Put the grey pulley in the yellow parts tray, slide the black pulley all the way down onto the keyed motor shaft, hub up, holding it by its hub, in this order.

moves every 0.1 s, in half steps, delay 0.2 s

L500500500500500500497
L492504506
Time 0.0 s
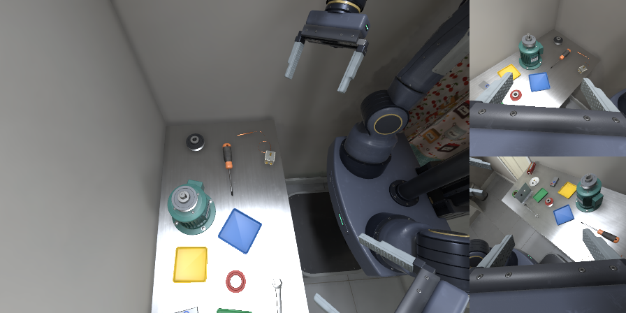C563 R543591340469567432427529562110e639562380 L543600254443556560571498570110e654568229

L476512515500500500492
L457524525
L439536536500500500493
L424542541
L420544542497500501494
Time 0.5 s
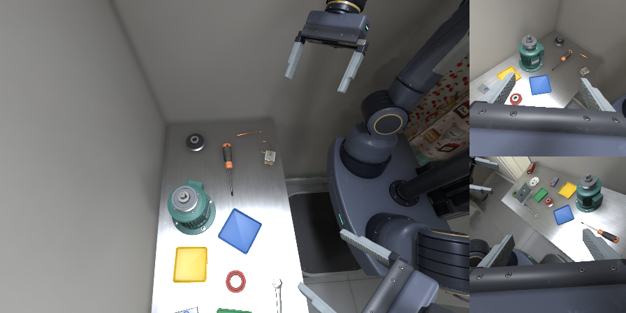C563 R543591339469567432427529562110e639562380 L536604258443556560571498570096e649566228

L419544543
R502498501 L421544544500500500494
L418544545500500500500
L418544545499500502493
L419544543
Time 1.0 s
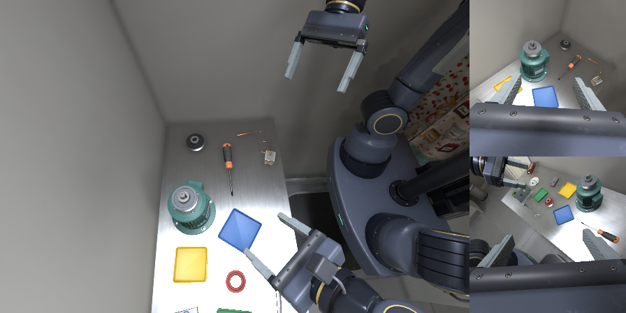C563 R543591339469567432427529562110e639562380 L514617270444557560572498569083e624561229

L419544543499500502494
L419544543
L419542543499500502494
L421540542
L427538540499500502500
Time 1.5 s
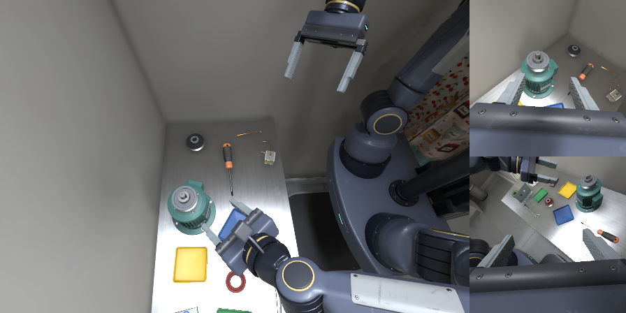C563 R543591340469567432427529562110e639562380 L491630282444558560572499569064e597562234

L439532534
L455522525
L476510513
L492502504500500500497
hold
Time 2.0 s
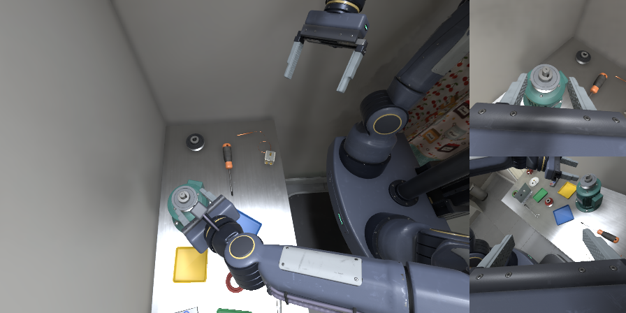C563 R543591340469567432427529562110e639562380 L474639291444558559573500569064e576570241

hold
hold
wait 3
L504496499
hold
hold
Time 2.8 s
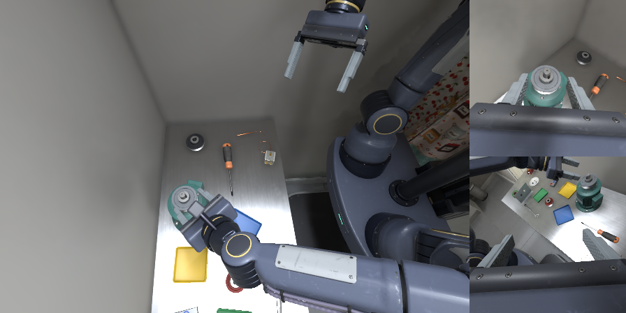C563 R543591340469567432427529562110e639562380 L474639291444558559573500569061e576570241

L503498499
hold
L503498499499500502496
L496508505
L486524514500500500489
L477538524
L470546530502500501494
L475542529
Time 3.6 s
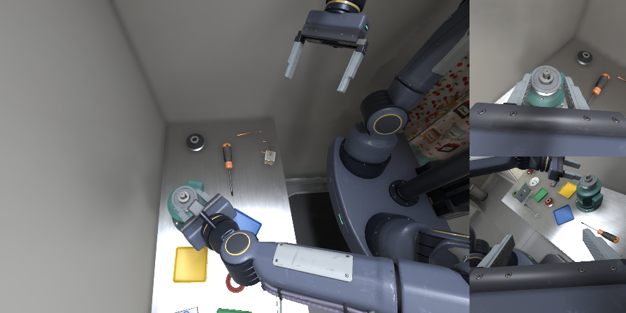C563 R543591340469567432427529562110e639562380 L472643293444558559573500569050e571573242

L479530522
L488514515499500502500
L498504506
hold
L503498499500500500477
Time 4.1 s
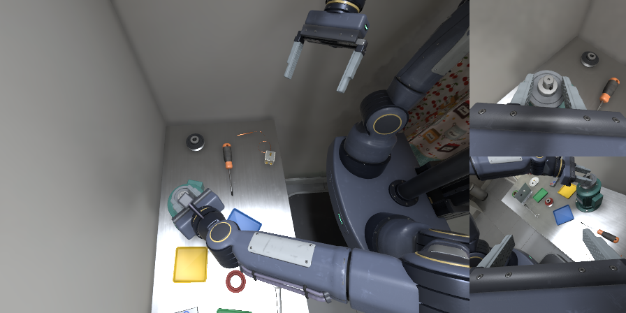C563 R543591340469567432427529562110e639562380 L466651300444557560573500568044e564579244

hold
hold
hold
hold
hold
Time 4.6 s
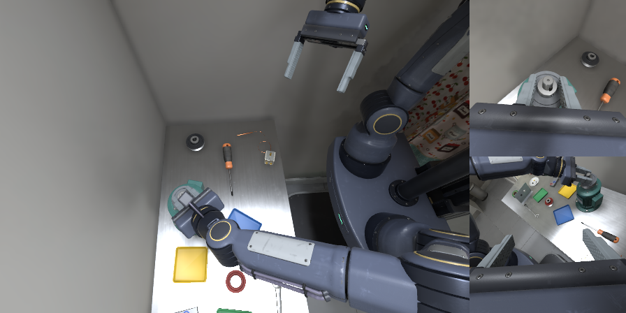C563 R543591340469567432427529562110e639562380 L466651300444557560573500568032e564579244

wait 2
L503486499
L503474499
L503464499
L503462499
L503466499
L503468499
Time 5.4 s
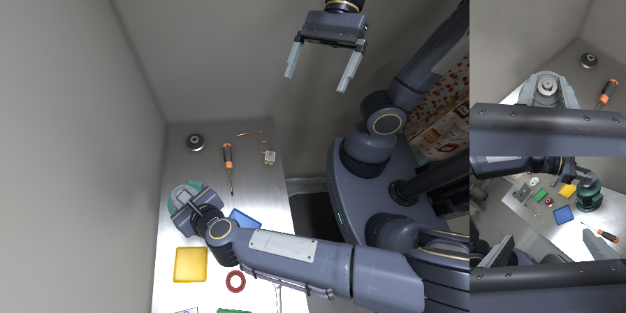C563 R543591340469567432427529562110e639562380 L466648300444558560573500568032e566577246

L503472499
L503474499
L503476499
L503474499
L503470499
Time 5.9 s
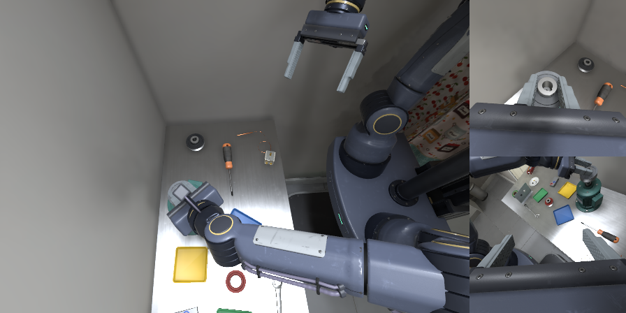C563 R543591340469567432427529562110e639562380 L466641299444557560573500568032e568574247

L501466496
L503466480500498500500
L504468459500496500500
L505486432502494501500
L503508412500490500500
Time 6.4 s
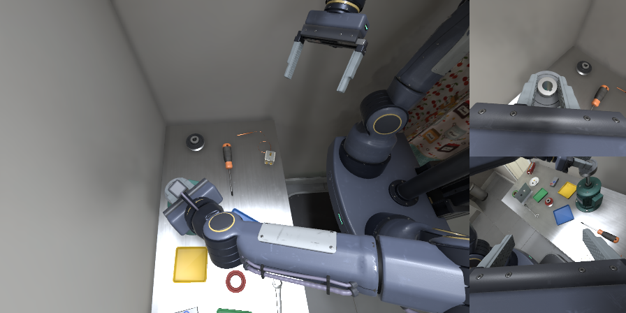C563 R543591340469567432427529562110e639562380 L466632297443558559572500569032e572571247

L505536413500490500500
L505554425500490500500
L505570438500490500500
L503580448500490500500
L503582455500492500500
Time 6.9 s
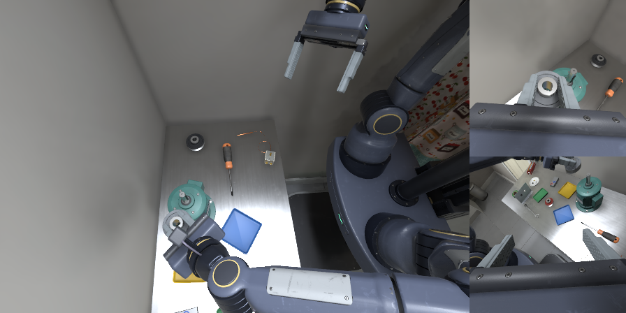C563 R543591339469567432427529562110e639562380 L467639277439558555567500574032e574572239

L504586453500492500500
L505586457500492500500
L504582463502492501500
L506582472502494501500
L503576480500496500500
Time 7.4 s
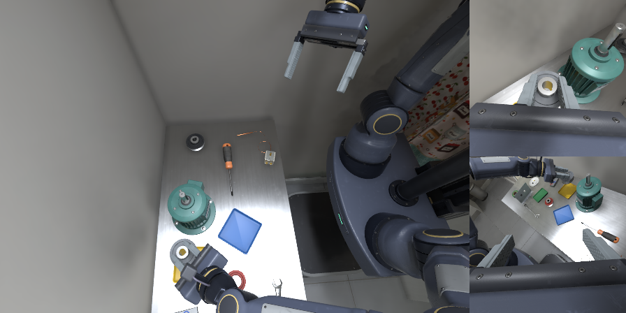C563 R543591339469567432427529562110e639562380 L467662264435558549560500580032e568582228

L503558491
L503536497
L503516499
L502502501
hold
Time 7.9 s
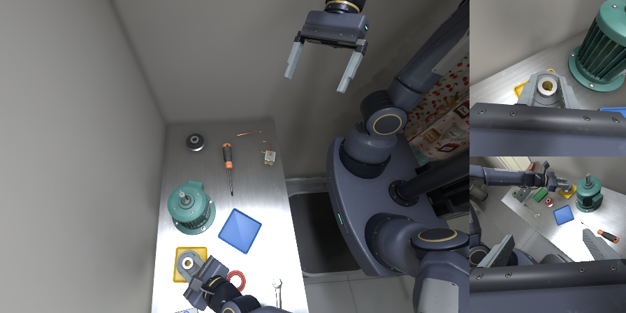C563 R543591339469567432427529562110e639562380 L467681259433558547558500582032e562594218

hold
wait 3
L501496503
hold
hold
hold
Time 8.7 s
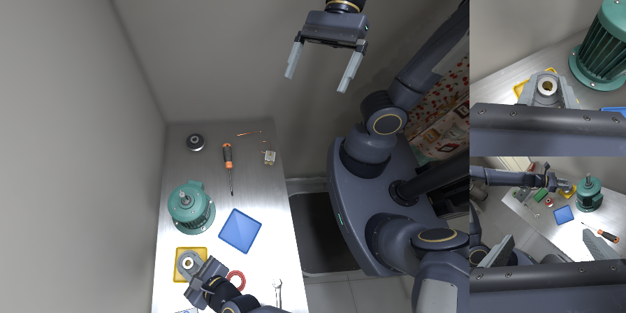C563 R543591339469567432427529562110e639562380 L467682260433558547558500582032e562595218

L504510499499500502500
L504524499e491520490
L505528498e490522492
L503520499e493520491
L503512499498500499500e496514492
Le499504497
